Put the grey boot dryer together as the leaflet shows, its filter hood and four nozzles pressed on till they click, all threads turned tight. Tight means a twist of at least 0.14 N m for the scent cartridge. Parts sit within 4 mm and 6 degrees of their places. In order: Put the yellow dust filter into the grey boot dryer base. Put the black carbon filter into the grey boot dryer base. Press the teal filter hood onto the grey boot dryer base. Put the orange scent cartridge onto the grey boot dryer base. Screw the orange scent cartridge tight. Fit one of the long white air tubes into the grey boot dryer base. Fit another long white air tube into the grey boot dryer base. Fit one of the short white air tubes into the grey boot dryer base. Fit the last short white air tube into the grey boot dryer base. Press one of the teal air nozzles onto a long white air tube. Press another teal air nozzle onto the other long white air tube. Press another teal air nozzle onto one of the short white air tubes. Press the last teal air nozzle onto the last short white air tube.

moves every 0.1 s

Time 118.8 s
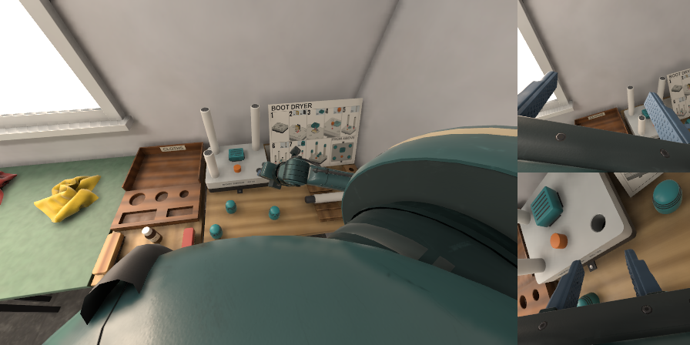C550 R506625350470579553589543486052e593580299 L414496297506517598592538488110e374551229 E468550

R548507495482520506500
R548508495482520506500e528465493
R547508495481520506500e526461494
R546508495481520506500e523457496
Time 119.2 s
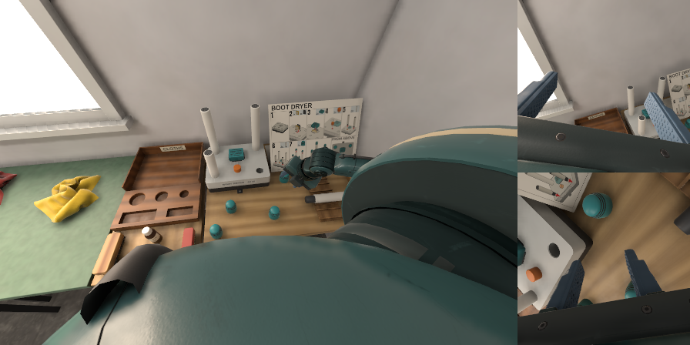C550 R527628347476590537574541448052e606564297 L414496297506517598592538488110e374551229 E468550

R545508495481520507500e519469487
R545508495481520507500e515489475
R547508495482521506500e511500470
R547508496482521506500e508502473
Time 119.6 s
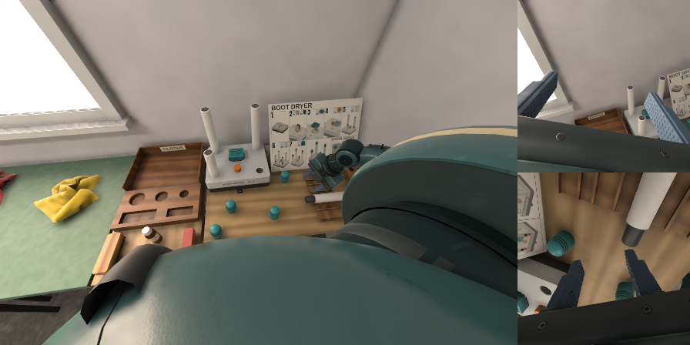C550 R548632345475595518549529418052e613557287 L414496297506517598592538488110e374550229 E468550

R546509497482520506500e504508476
R544510497482519506500e499517478
R540510496483519506500e498514485
R532510496486516505500e498508494
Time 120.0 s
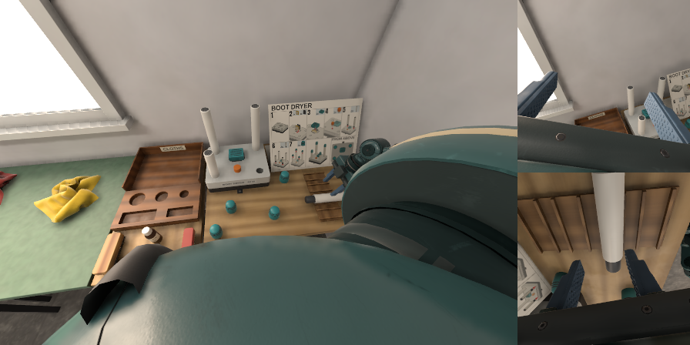C550 R566636344468595501520508402052e613561278 L414496297506517598592538488110e374550229 E468550

R523511497489511503500
R513508499494506502500
hold
R500501500499501500500
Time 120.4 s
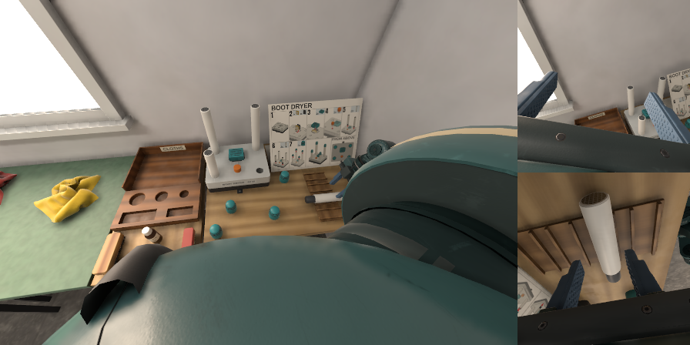C550 R571639343465594496512500401052e613563278 L414496297506517598592538488110e374550229 E468550

hold
R500500500
R498506499
R494514498500501499500
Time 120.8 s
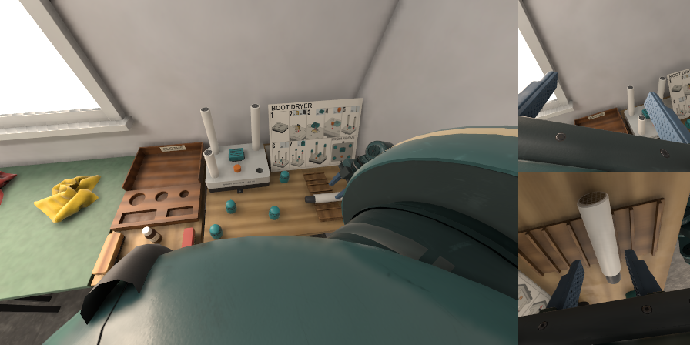C550 R570641343466594496511500401052e613563278 L414496297506517598592538488110e374550229 E468550

R491520498
R490523498
R492521498
R494515499
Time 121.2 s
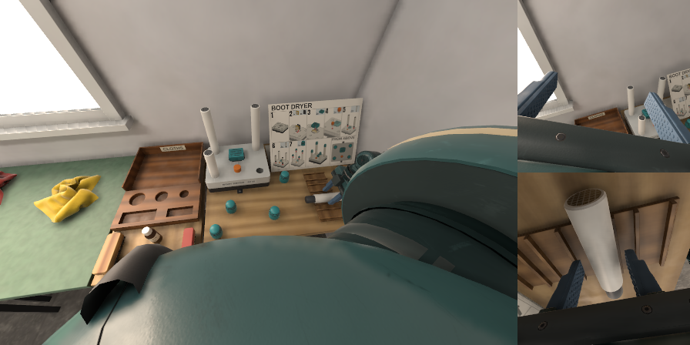C550 R567649342466594496511499401052e611567280 L414496297506517598592538488110e374550229 E468550

R497509500
hold
R500500500
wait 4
R500500499
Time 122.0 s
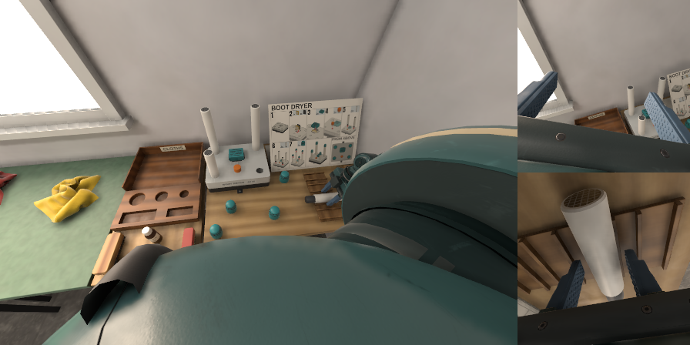C550 R566651342466594496511500401052e610568280 L414496297506517598592538488110e374550229 E468550

hold
hold
R500500500500501500473
hold
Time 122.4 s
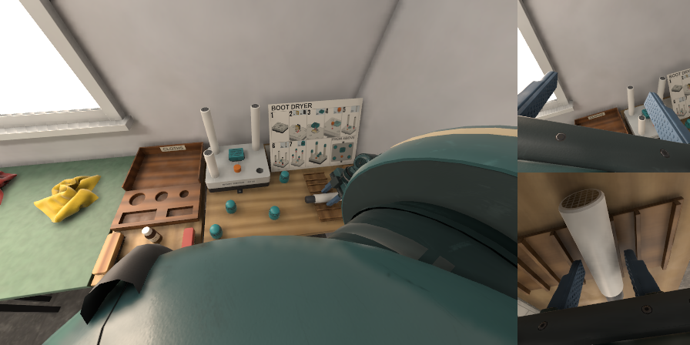C550 R566651341466594496510500401046e610568280 L414496297506517598592538488110e374550229 E468550

hold
hold
hold
hold
R500499500
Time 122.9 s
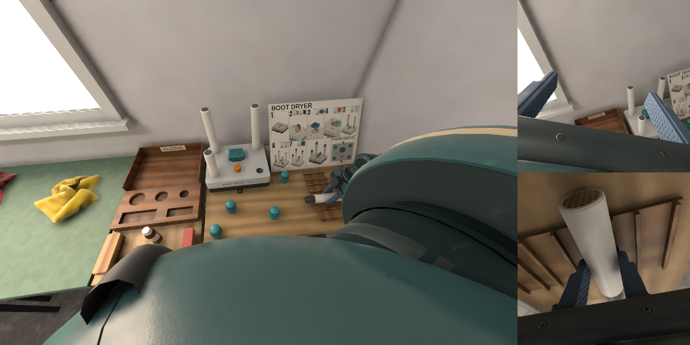C550 R566651341466594496510500401034e610568280 L414496297506517598592538488110e374550229 E468550

R500490500501499499500
R499478501502498498500
R493472503507493494500
R485471507513488489500
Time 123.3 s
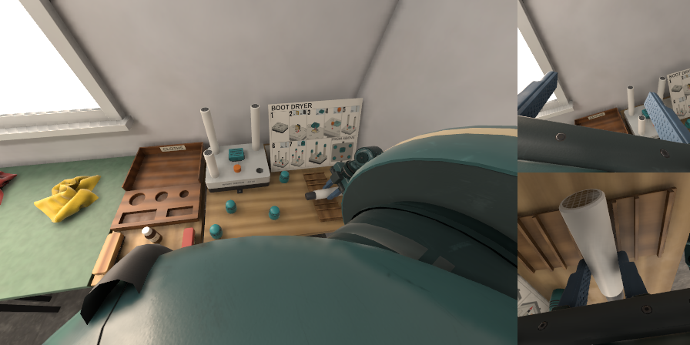C550 R564642342473596502518507402034e612564280 L414496297506517598592538488110e374550229 E468550

R477472510516485486500
R472475512517485485500
R470478514517484485500
R468479514517484485500
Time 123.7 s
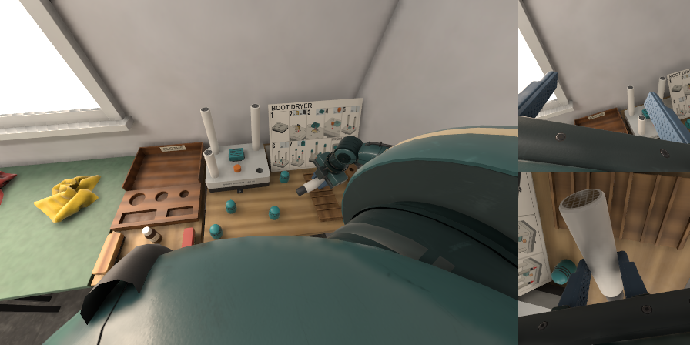C550 R551631348493597523544524414034e612557289 L414496297506517598592538488110e374550229 E468550

R470481513517485486500e488492534
R473483513516486487500e485516519
R473484514515487487500e481533511
R469484514516486487500e476539510
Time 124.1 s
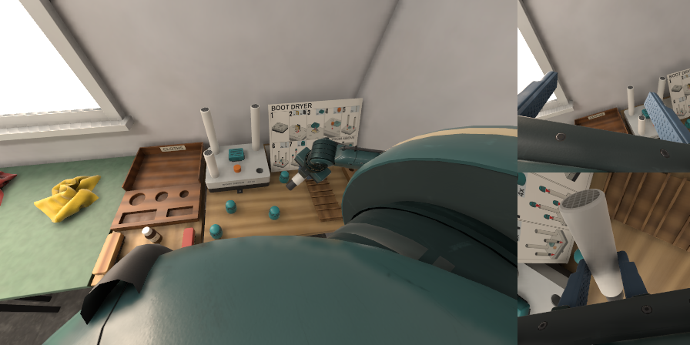C550 R539624354505589546567531433034e606562299 L414496297506517598592538488110e374551229 E468550

R465483515517484486500
R464483516518484485500
R463483516518484485500
R463485515518484485500
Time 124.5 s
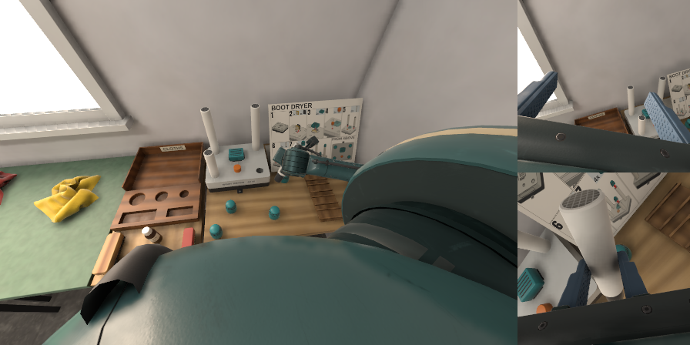C550 R522616361509571570588528460034e592577305 L414496297506517598592538488110e374550229 E468550

R462486515518485485500
R461488515517485485500
R461491514517484485500
R463495513517485486500
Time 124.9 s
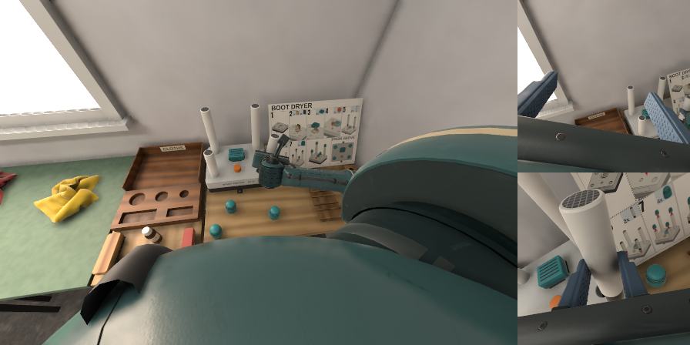C550 R505611367504548587599512488034e579584310 L414496297506517598592538488110e374550229 E468550

R469501511515487488500
R478508507511489490500
R488510504507492493500
R496505502
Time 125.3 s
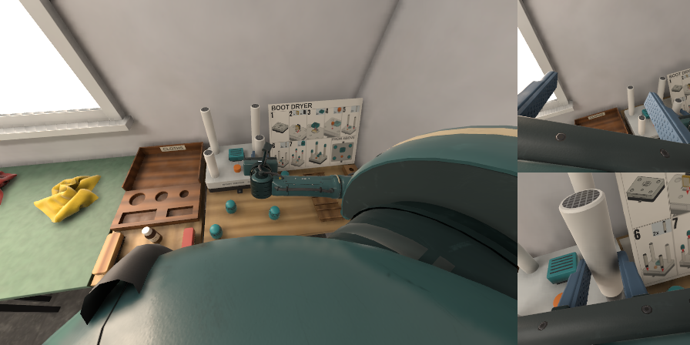C550 R496614370497534594600500503034e573587311 L414496297506517598592538488110e374550229 E468550

R500501500501499500500
R500500500500500500500
hold
R500500500
hold
R501501500
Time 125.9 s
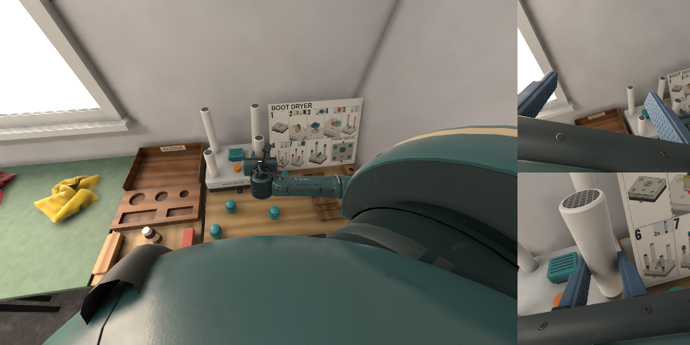C550 R496614370497534594600500504034e573587311 L414496297506517598592538488110e374550229 E468550

R502502500
R502504500
R500505500
R500506500
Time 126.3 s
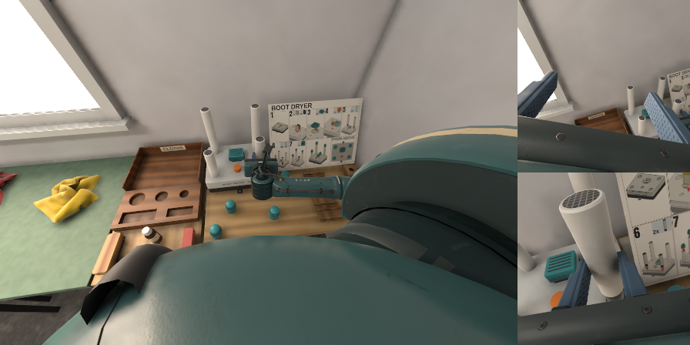C550 R497616370497534594600500504034e573587311 L414496297506517598592538488110e374550229 E468550

R500506500
R500506500
R500506500
R500505499
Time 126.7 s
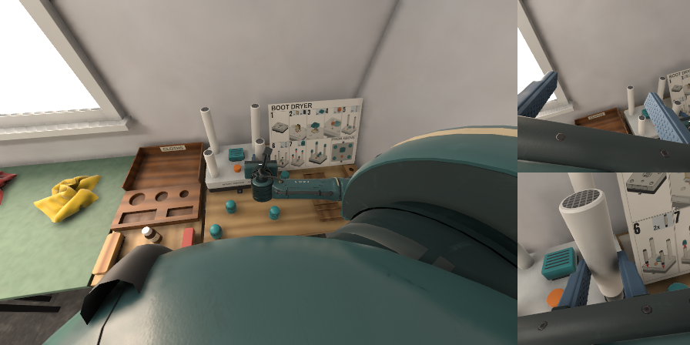C550 R497618370497534594600500504034e573588310 L414496297506517598592538488110e374550229 E468550

R500505499
R500506500
R500506500
R500505500
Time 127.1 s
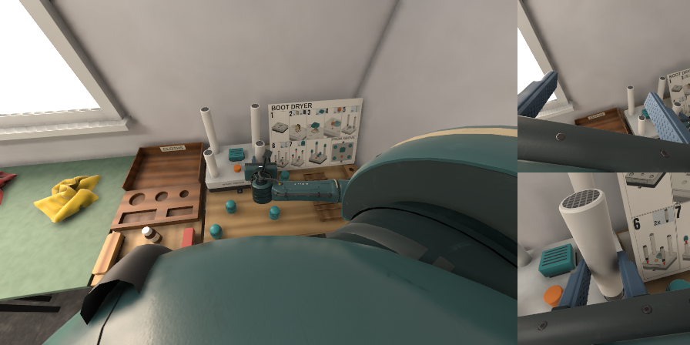C550 R497621370497534594600500504034e573588310 L414496297506517598592538488110e374550229 E468550

R500505500
R500506500
R500506500
R500505500
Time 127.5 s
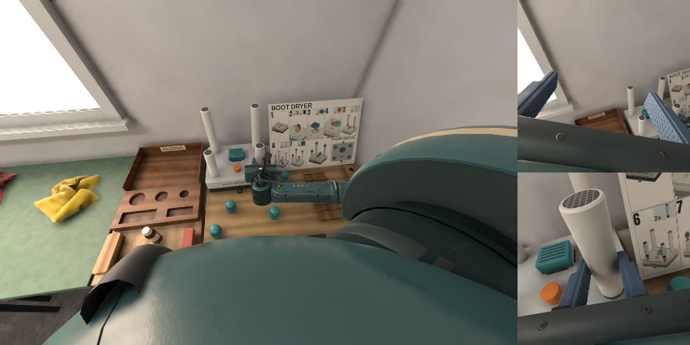C550 R497623370497534594600500504034e572589309 L414496297506517598592538488110e374550229 E468550

R500505500
R500506500
R500506500
hold
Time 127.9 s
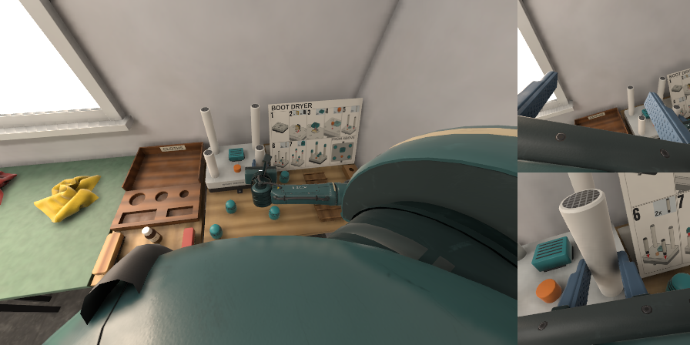C550 R497626370497534594600500504034e572590308 L414496297506517598592538488110e374550229 E468550

hold
R500502500499500500528
hold
hold
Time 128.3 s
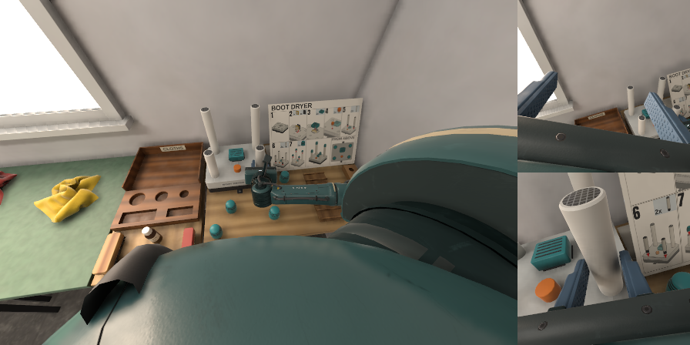C550 R497626370497535594600500504044e572590308 L414496297506517598592538488110e374550229 E468550

R500499500
hold
hold
R500499497
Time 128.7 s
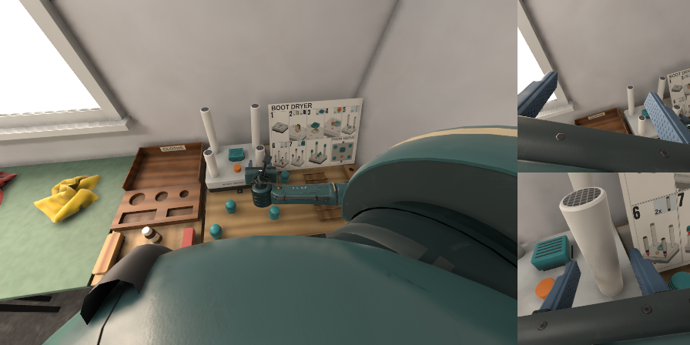C550 R497626370497535594600500504062e572590308 L414496297506517598592538488110e374550229 E468550

R500495486
R504493477498500500500
R516495478490499499500
R527499486482498498500
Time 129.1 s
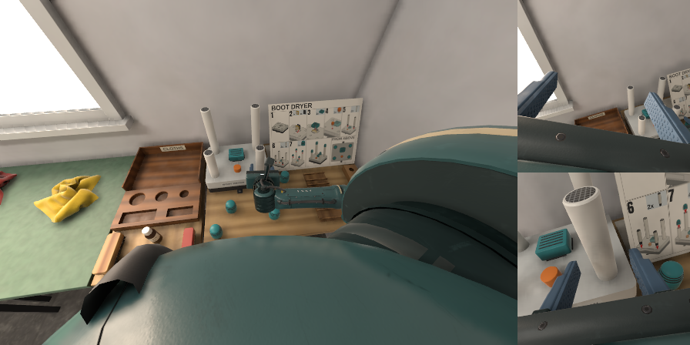C550 R500624362496541591600500504062e576588307 L414496297506517598592538488110e374550229 E468550

R535506494477497498500
R538510501475496498500
R538514504474496497500
R535517505473496497500
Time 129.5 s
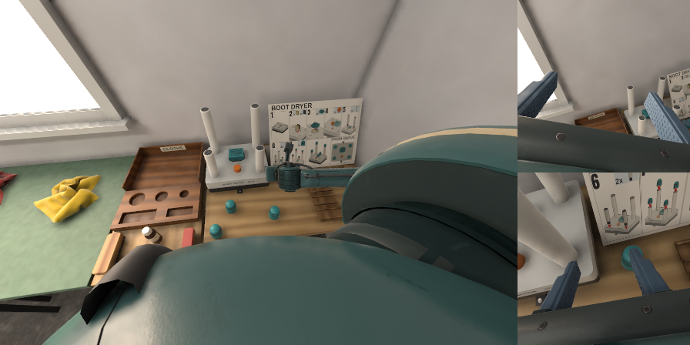C550 R516628361494571570599498510062e592572310 L414496297506517598592538488110e374550229 E468550

R530521506475497498500
R524523507478498499500
R514521506482498499500
R506516504487498499500
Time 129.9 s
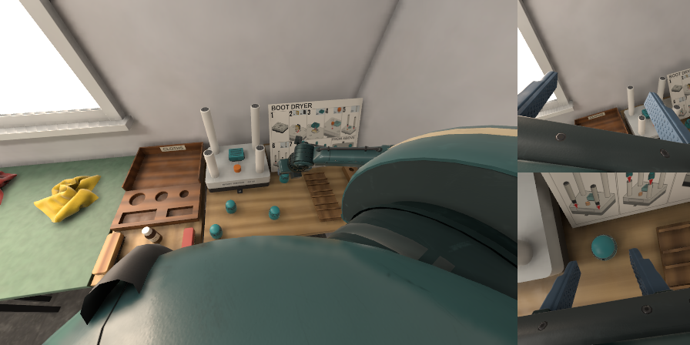C550 R527637365494590543599500515062e596563313 L414496297506517598592538488110e374550229 E468550

R501509501
hold
hold
hold
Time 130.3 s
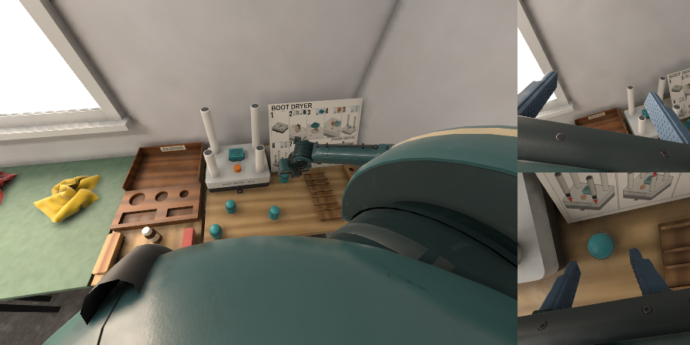C550 R527639365494592538599500516062e595564313 L414496297506517598592538488110e374550229 E468550

R498510504499501500500
R496520508
R496525510
R497526510500500499500
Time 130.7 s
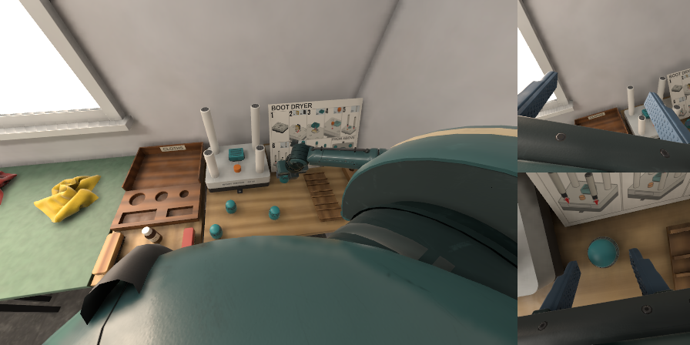C550 R526645367494593537599500515062e591569314 L414496297506517598592538488110e374550229 E468550

R498522508
R498515506
R500508503
R500502501
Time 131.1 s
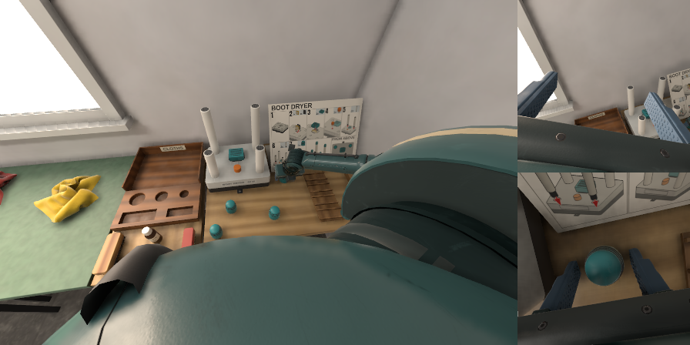C550 R525654370495593537599499515062e587573314 L414496297506517598592538488110e374550229 E468550

hold
hold
R500500500500500500471
hold
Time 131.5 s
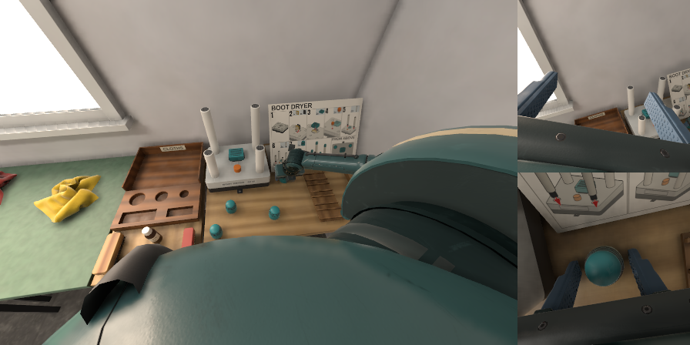C550 R525654370495593537599499515055e587573314 L414496297506517598592538488110e374550229 E468550

hold
hold
hold
hold
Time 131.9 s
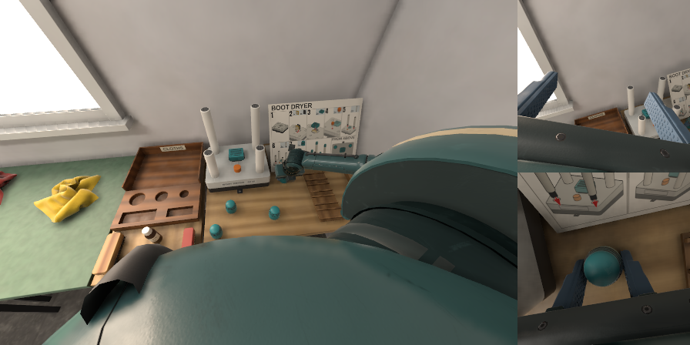C550 R525654370495593537599499515042e587573314 L414496297506517598592538488110e374550229 E468550

R500492500
R500478500500499500500
R498465501500497500500
R496455501500495500500
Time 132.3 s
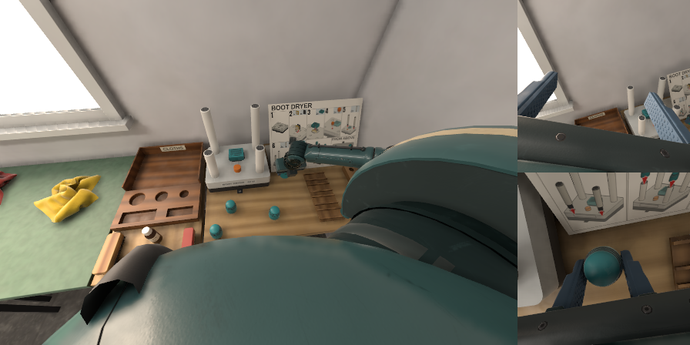C550 R524643371494593537598499518042e590569315 L414496297506517598592538488110e374550229 E468550

R494450501500494500500
R491449502500494500500
R487449504499494500500
R483450505499493500500
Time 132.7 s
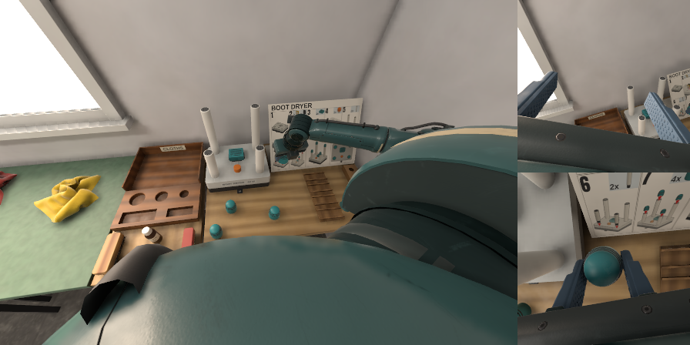C550 R520620372490593536596500527042e592560318 L414496297506517598592538488110e374550229 E468550

R480452506500493500500
R476454507500494500500
R471456508500494500500
R468459510500494500500
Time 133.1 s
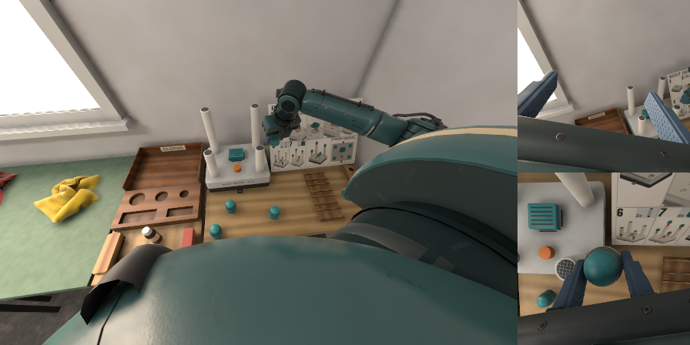C550 R508599375487593535593500537042e585559324 L414496297506517598592538488110e374550229 E468550

R465463511500494500500
R461467512500494500500
R458471513500494500500
R456474514500494500500
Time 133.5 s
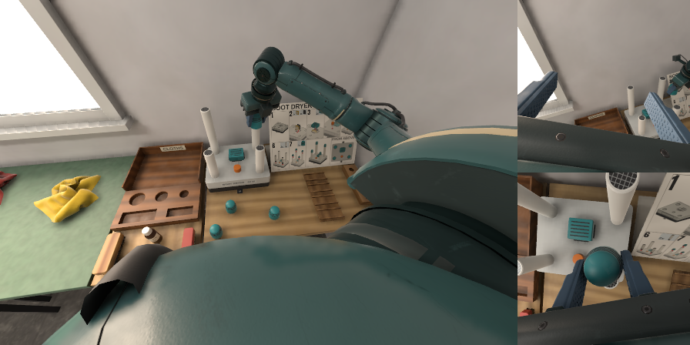C550 R491585381484593533589500546042e567559333 L414496297506517598592538488110e374550229 E468550

R454477514500494500500
R453481514500494500500
R451486515501494500500
R450490515501494501500
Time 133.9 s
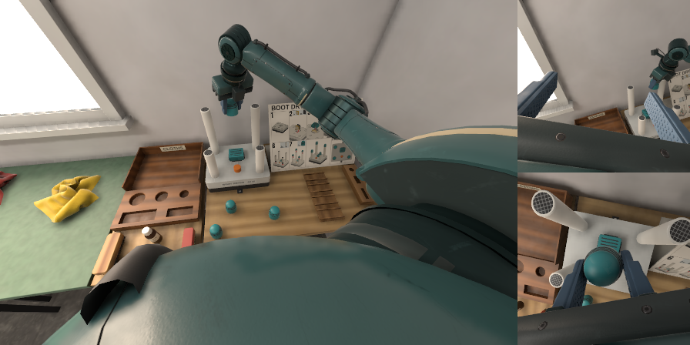C550 R469577387481593531584499554042e545554339 L414496297506517598592538488110e374550229 E468550

R451494515500494501500
R453498515500494501500
R459503513501495500500
R470508510501496500500
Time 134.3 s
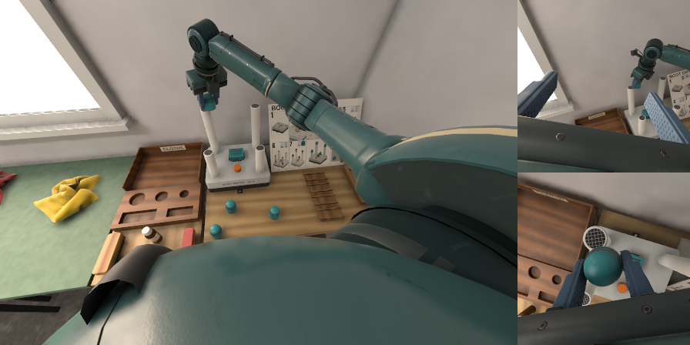C550 R450577393479593529579499561042e525548338 L414496297506517598592538488110e374550229 E468550

R483508506
R494504503
hold
hold
hold
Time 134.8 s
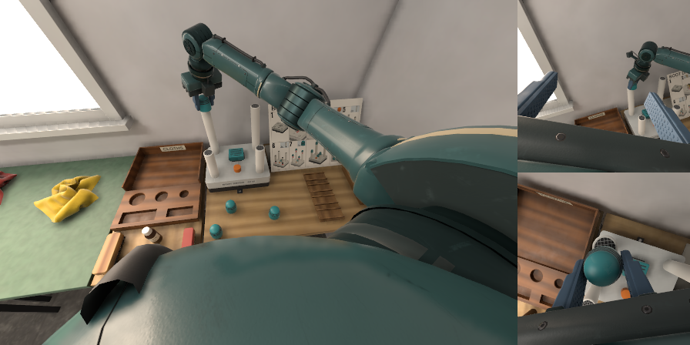C550 R447578394478593529579499562042e520547337 L414496297506517598592538488110e374550229 E468550

hold
hold
R499501502
R498501504
R497500505
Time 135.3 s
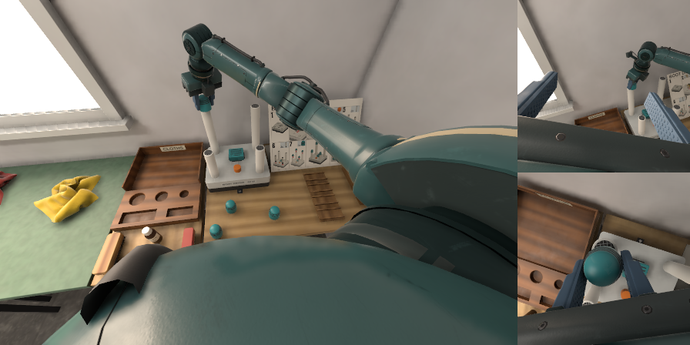C550 R447578395478593529579499562042e519546337 L414496297506517598592538488110e374550229 E468550

R497500505
R497500505
R497501505
R497501505
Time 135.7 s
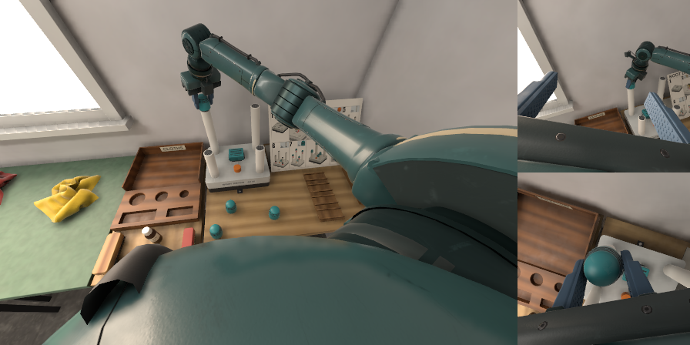C550 R445579397478593529579499562042e516544336 L414496297506517598592538488110e374550229 E468550

R498502504
R499504502
R500506501
R500506500
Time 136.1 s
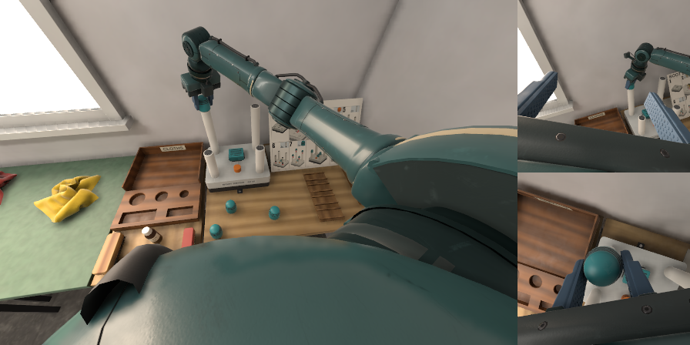C550 R445581398478593529579499562042e515544336 L414496297506517598592538488110e374550229 E468550

R500506500
R500506500
R501506500
R501508500
